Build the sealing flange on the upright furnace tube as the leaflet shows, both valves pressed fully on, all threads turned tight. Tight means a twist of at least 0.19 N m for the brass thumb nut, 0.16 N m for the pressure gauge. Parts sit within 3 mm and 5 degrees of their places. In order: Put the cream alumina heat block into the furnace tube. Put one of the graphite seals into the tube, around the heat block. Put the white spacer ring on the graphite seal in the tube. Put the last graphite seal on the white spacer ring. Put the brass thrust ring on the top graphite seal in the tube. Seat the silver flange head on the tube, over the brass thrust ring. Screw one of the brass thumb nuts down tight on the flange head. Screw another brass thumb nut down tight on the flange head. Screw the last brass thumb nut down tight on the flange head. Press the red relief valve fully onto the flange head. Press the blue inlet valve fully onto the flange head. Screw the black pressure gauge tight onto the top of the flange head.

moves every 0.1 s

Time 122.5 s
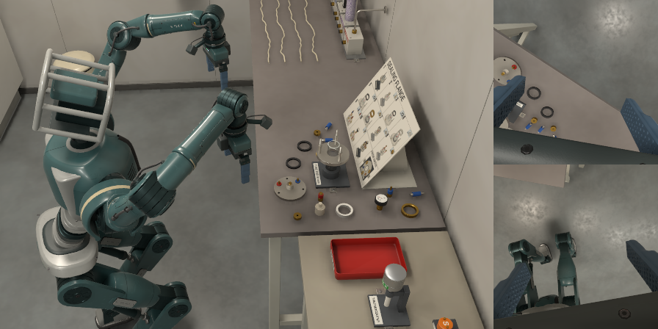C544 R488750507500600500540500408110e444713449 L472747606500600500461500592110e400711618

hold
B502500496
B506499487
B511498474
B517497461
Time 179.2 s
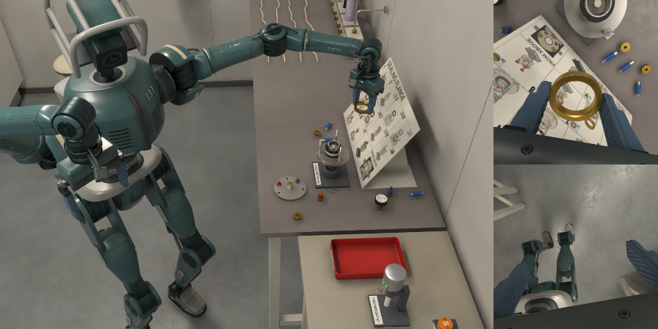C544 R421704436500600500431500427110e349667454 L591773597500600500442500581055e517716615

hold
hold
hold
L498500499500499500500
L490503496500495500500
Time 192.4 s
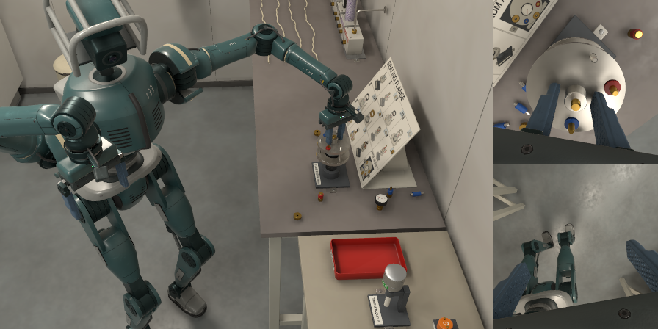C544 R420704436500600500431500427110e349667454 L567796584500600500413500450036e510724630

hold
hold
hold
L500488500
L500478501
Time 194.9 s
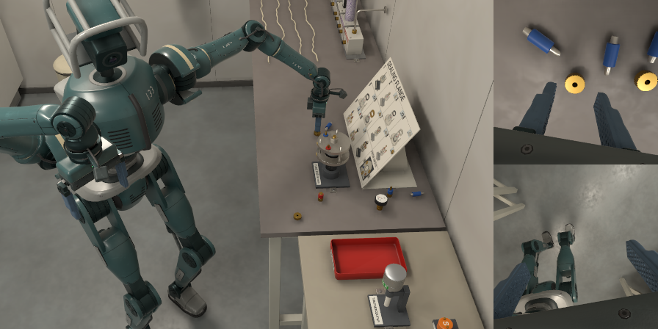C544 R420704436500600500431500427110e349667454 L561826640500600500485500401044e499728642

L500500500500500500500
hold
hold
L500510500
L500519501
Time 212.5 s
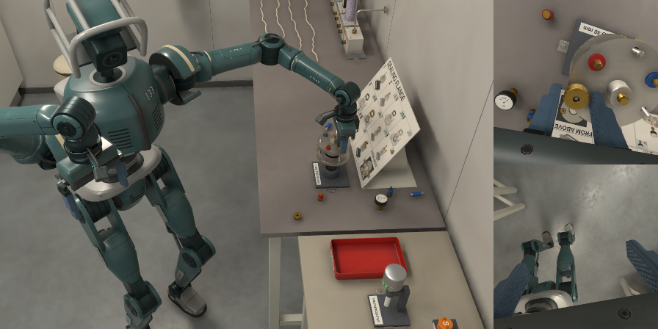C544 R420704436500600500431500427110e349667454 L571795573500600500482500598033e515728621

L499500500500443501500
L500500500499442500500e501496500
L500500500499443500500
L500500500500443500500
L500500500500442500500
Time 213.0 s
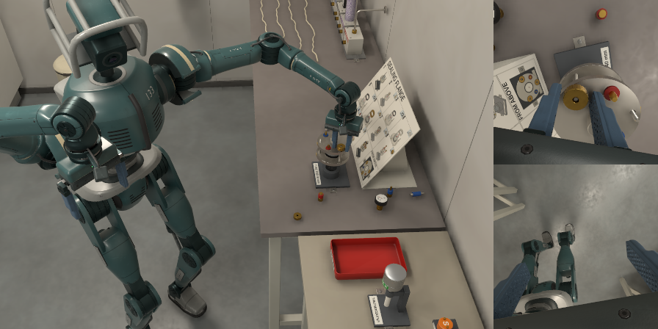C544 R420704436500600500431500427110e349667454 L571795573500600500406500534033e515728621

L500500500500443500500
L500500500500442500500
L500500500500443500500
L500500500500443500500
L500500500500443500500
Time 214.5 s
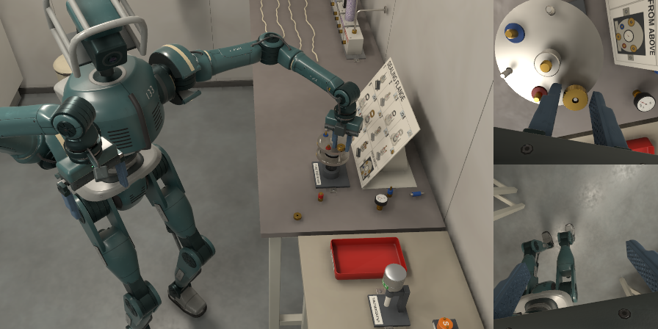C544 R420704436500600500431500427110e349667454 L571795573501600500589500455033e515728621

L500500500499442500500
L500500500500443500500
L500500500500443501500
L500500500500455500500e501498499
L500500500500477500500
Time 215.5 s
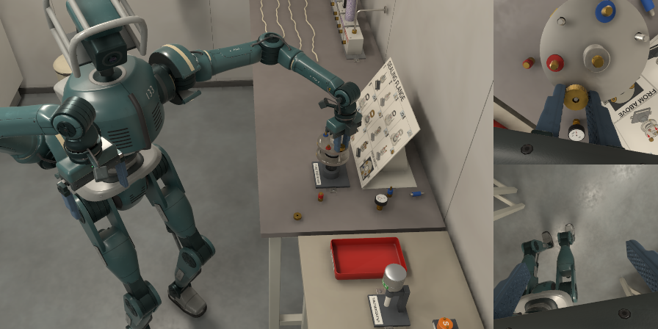C544 R420704436500600500431500427110e349667454 L571795573500600500584500554025e515728621

hold
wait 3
L500500500500523500500
L500500500500546500500
L500500500500556500500
L500500500500557500500
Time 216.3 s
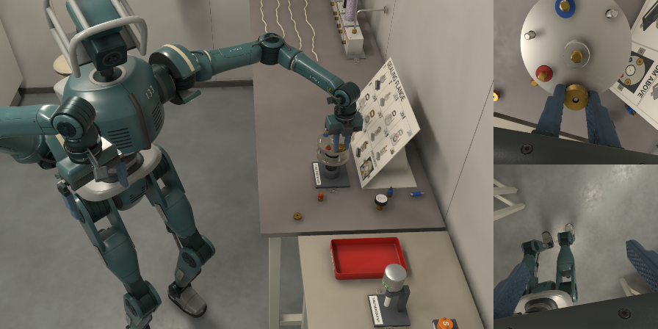C544 R420704436500600500431500427110e349667454 L571795573500600500600500505024e515728621

L500500500500558500500
L501500500500557500500
L501500500500557500500e500498500
L501500500500558500500
L501500500500558499500
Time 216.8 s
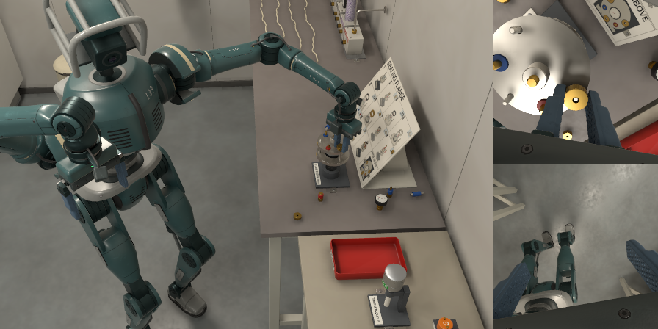C544 R420704436500600500431500427110e349667454 L571795573500600500554500416024e515728621

L501500500500557499500
L501500500500558499500
L501500500500558499500
L501500500500558499500e501497500
L501500500500557499500
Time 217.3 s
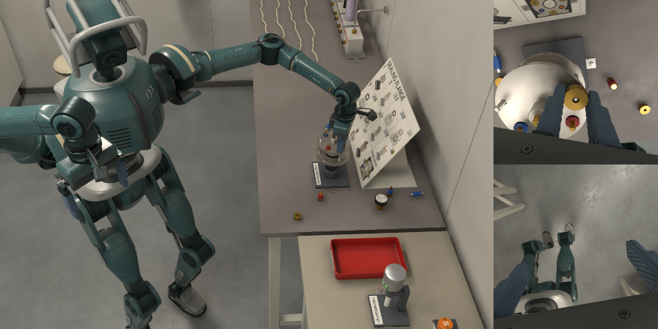C544 R420704436500600500431500427110e349667454 L571796573499600500455499411024e515728621

L501500500500557499500
L501500500500558499500
L501500500500557499500
L500500500500558499500
L500500500500557499500
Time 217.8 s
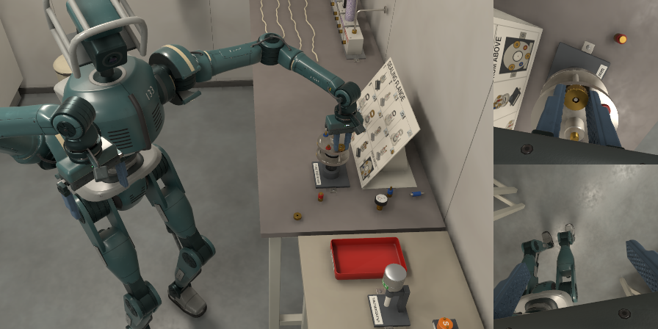C544 R420704436500600500431500427110e349667454 L571796573499600500400499493024e515728621

L500500500500558499500
L500499500500558500500
L500499500500557500500e500498500
L500499500500558500500
L500499500500558500500
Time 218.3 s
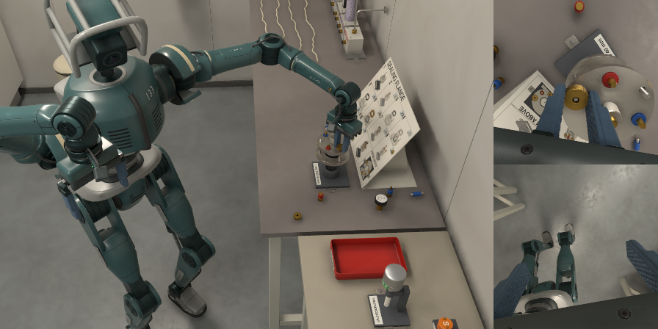C544 R420704436500600500431500427110e349667454 L571796573499600500444499583024e515728621

L500499500500557500500
L500499500500558499500
L500499500500558499500
L500499500500554500500e501496500
L500499500500535500500
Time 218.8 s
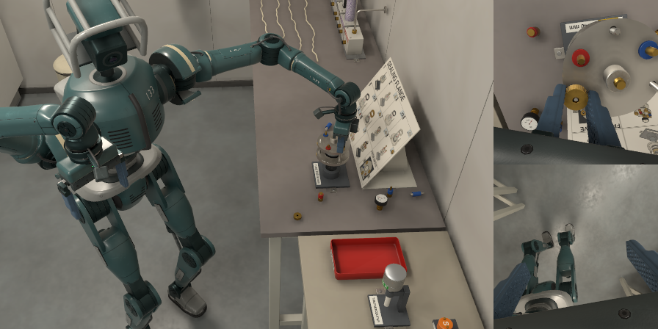C544 R420704436500600500431500428110e349667454 L571796573500600500542500591024e515728621

hold
hold
hold
L500499500500500500510
L500499500500500500509
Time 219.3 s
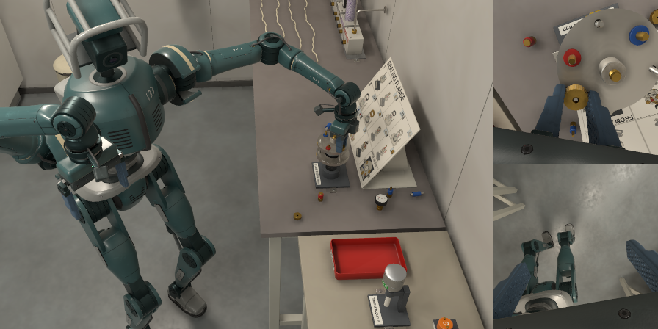C544 R420704436500600500431500427110e349667454 L571796573500600500552500586025e515727621

hold
hold
L500501500500496500500
L500500500500477500500
L500500500500456500500
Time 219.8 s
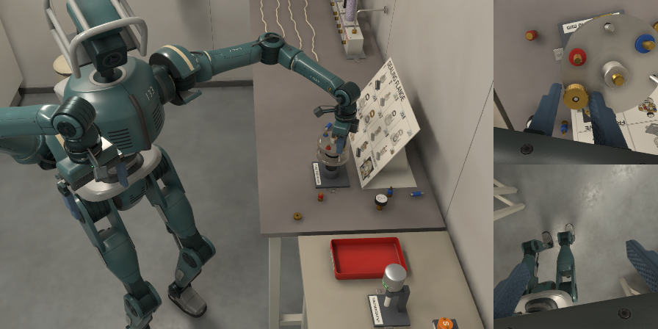C544 R420704436500600500431500427110e349667454 L571795573500600500532500595033e515728621

L500500500500445500500
L500500500500442500500
L500500500500442500500
L500500500500442500500
L500500500499442500500
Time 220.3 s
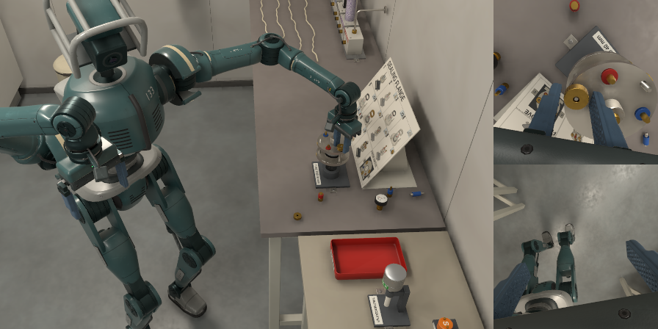C544 R420704436500600500431500427110e349667454 L571795573500600500434500576033e515728621

L500500500499443500500
L499500501500443500500e501496500
L500500500500442500500
L500500499499443500500
L500501500499442500500
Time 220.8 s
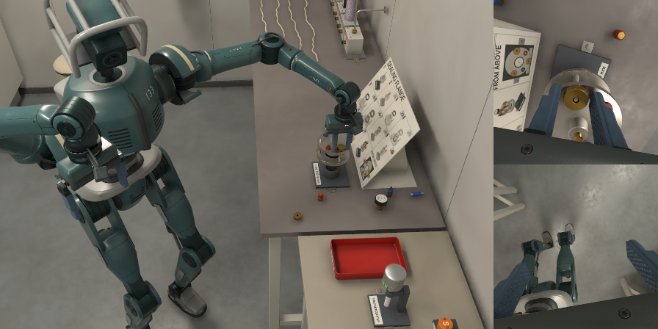C544 R420704436500600500431500427110e349667454 L571796573500600500402500483033e515727621

L500500500500442500500
L500500500500442500500
L500500500500443500500
L500500500500442500500
L500500500500443500500
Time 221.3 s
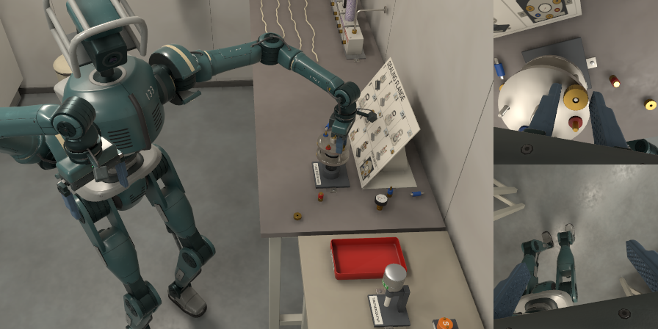C544 R420704436500600500431500427110e349667454 L571795573500600500466500406033e515728622

L500500500499443500500
L500500500499443500500e500497501
L500500500500442500500
L500499500500443500500
L500500500500443500500
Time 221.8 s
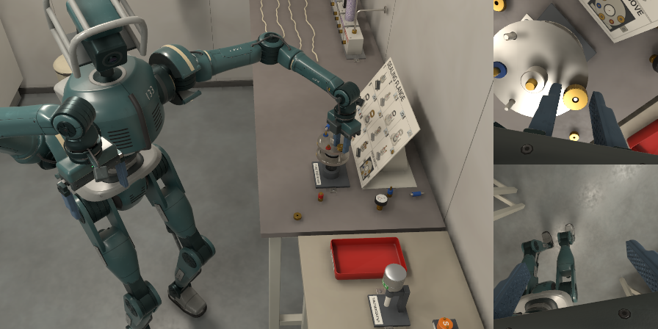C544 R420704436500600500431500427110e349667454 L571795573501600500555500417033e515728622

L500500500500443500500
L500500500499443501500
L500500500499442500500
L500500501500442500500
L500500500500443500500e501498499
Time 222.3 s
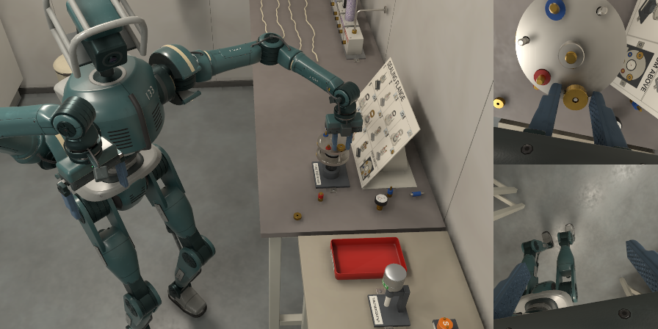C544 R420704436500600500431500427110e349667454 L571795573501600500599499516033e514728622

L500500500500446501500
L500500499500466500500
L500500500500487500500
L500500500
L500500501500500500467
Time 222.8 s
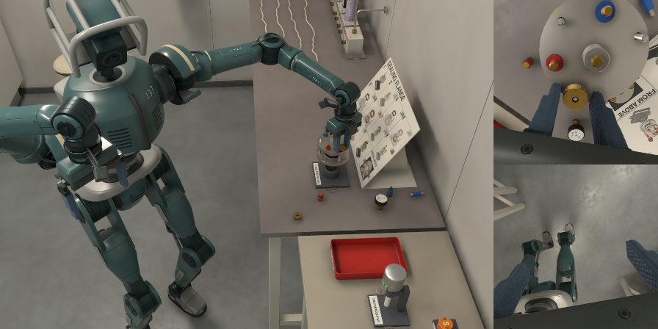C544 R420704436500600500431500427110e349667454 L571795573500600500584500554033e515728621

hold
L500500500
hold
hold
hold
L501500500500523500500
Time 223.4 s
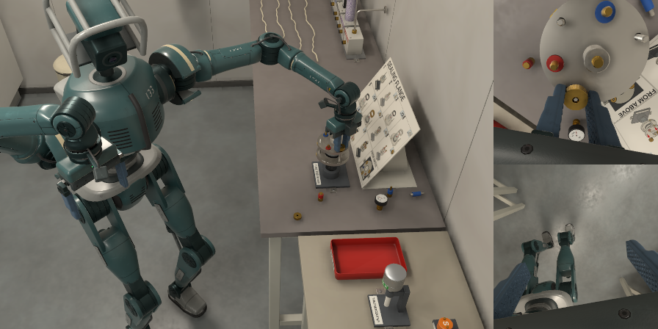C544 R420704436500600500431500427110e349667454 L571795573500600500586500552024e515728621

L501500500500546500500
L501500500500557500500
L500500500500558500500
L500500500500558500500
L500500500500558500500e501496500
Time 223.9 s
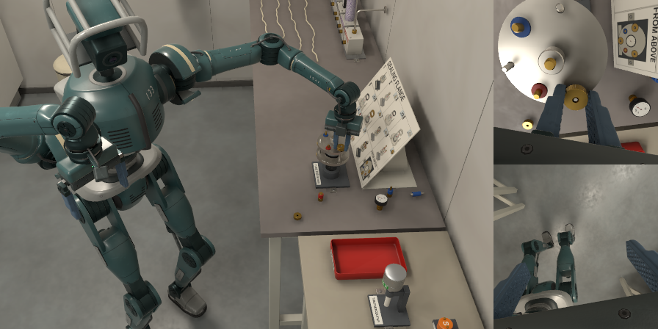C544 R420704436500600500431500427110e349667454 L571795573500600500589500455024e514728622

L500500500500557500500
L500500500500558500500
L500500500500558500500
L500500500500558499500
L500500500500557499500
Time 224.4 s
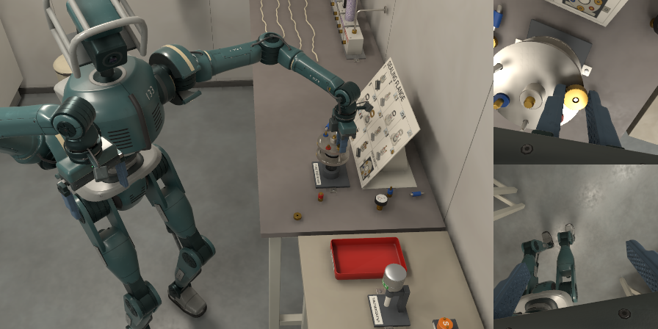C544 R420704436500600500431500427110e349667454 L571796573500600500506500400024e515728622

L500500500500558500500
L500500500500558500500
L500500500500557500500
L500500500500557500500
L500500500500558499500e501497500
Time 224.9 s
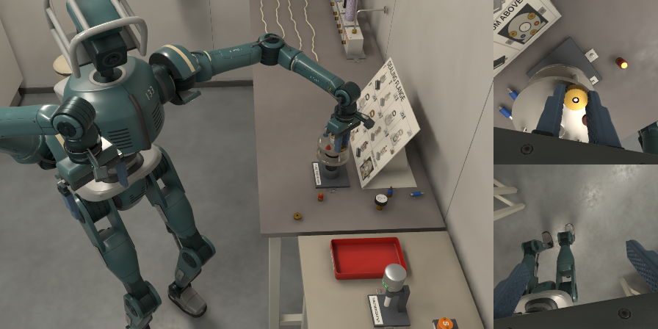C544 R420704436500600500431500427110e349667454 L571796573499600500416499445024e515728621

L500500500500558499500
L500500500500557499500
L500500500501557500500
L500500500501557499500
L500499500500558499500
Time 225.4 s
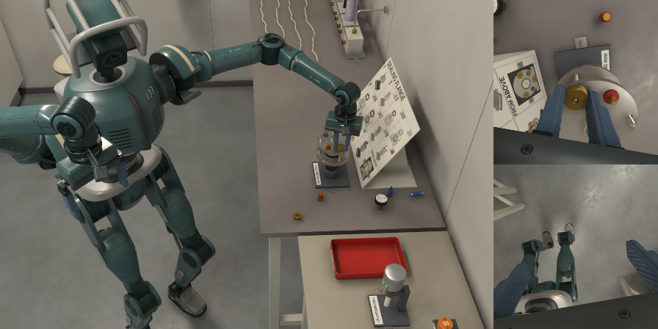C544 R420704436500600500431500427110e349667454 L571796573500600500410500544024e515728621

L500499500500557500500
L500499500500558500500
L501499500500559500500
L501499500500558500500e500497500
L501499500500557500500
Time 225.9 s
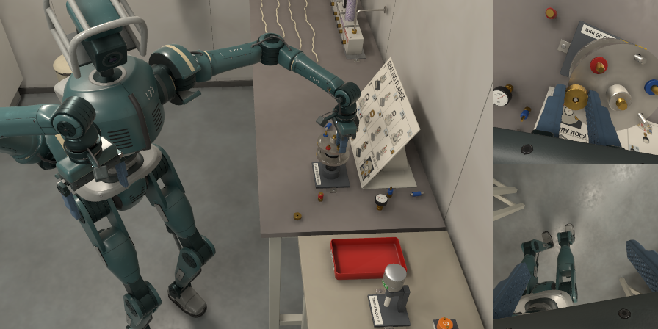C544 R420704436500600500431500427110e349667454 L571796573500600500493500600024e515728621

L501499500500557500500
L501499500500554500500
L501499500500535499500
hold
L501499500500502500500
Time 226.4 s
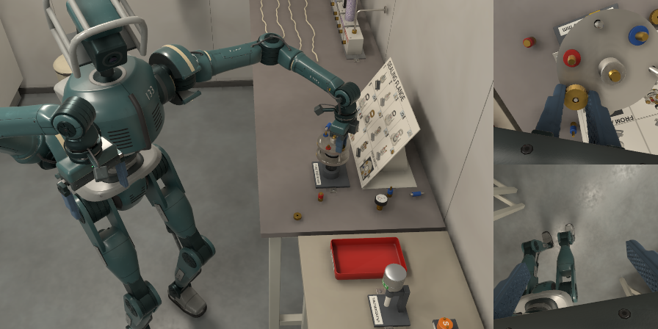C544 R420704436500600500431500427110e349667454 L571796573500600500552500585024e515728621

hold
hold
L501499500500500499510
L501499500500500499509
hold
hold
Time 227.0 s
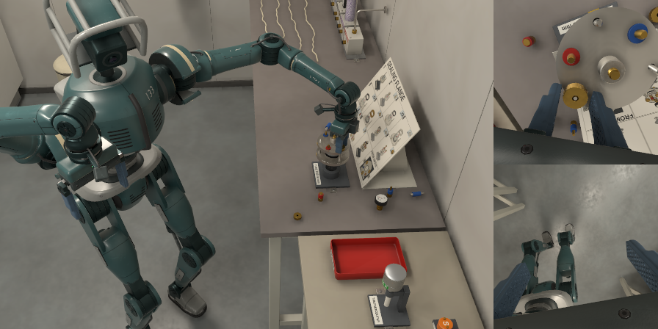C544 R420704436500600500431500427110e349667454 L571795573501600500553500585033e515728621

L499500500500496501500
L499500500500477501500
L500501500500456500500
L500501500500446500500
L500500500500444500500e500498500
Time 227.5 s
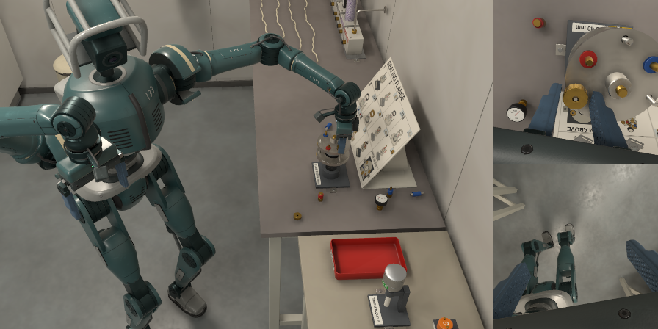C544 R420704436500600500431500427110e349667454 L571796573500600500503500600033e515728621

L500500500500444500500
L500500500500444500500
L500500500500444500500
L500500500499444500500
L500500500499444500500
